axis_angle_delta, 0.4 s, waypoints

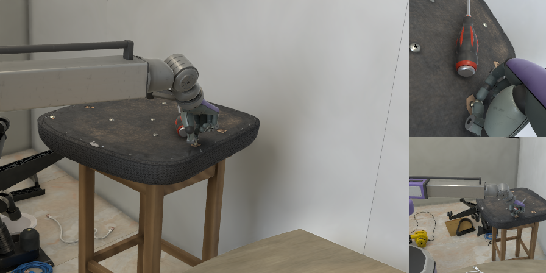R 558 730 205, 13 -1 -99, 6 100 0, 0, tips 18 38 101, 20 57 102, 7 34 82, -9 30 75, -17 31 65. Camera 964 -713 783, -24 91 -35, 96 28 7

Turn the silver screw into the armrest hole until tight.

position: -0.3 -0.2 -0.3; rotation: 0.10 0.17 -0.98 53.8; thumb: 0.0 0.1 0.1; index: 0.0 -0.2 0.1; middle: 0.0 -0.1 -0.4; ring: 0.0 -0.1 -0.5; little: 0.0 0.0 -0.2
